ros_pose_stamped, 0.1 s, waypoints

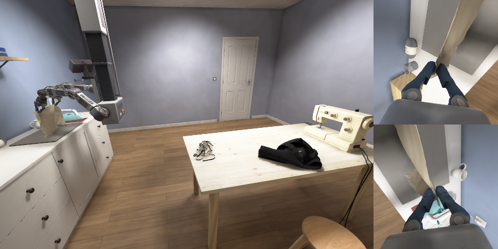R 567 -101 387, 50 4 -86, 86 7 51, 1. L 571 119 373, 51 0 -86, -86 0 -51, 2. Base. Camera -512 1576 675, -15 -92 -36, -98 17 -4
right_pose: {position: {x: 0.5675, y: -0.1009, z: 0.3873}, orientation: {x: 0.654, y: 0.710, z: 0.194, w: 0.177}}
right_gripper: {position: 0.0015}
left_pose: {position: {x: 0.5706, y: 0.1192, z: 0.3727}, orientation: {x: -0.680, y: 0.683, z: -0.189, w: 0.188}}
left_gripper: {position: 0.0019}
base: {forward: 0.0000, left: 0.0000, turn_left: 0.000}

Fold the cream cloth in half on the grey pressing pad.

right_pose: {position: {x: 0.6159, y: -0.1258, z: 0.4044}, orientation: {x: 0.566, y: 0.740, z: 0.293, w: 0.216}}
right_gripper: {position: 0.0000}
left_pose: {position: {x: 0.6295, y: 0.0896, z: 0.3911}, orientation: {x: -0.650, y: 0.653, z: -0.276, w: 0.274}}
left_gripper: {position: 0.0044}
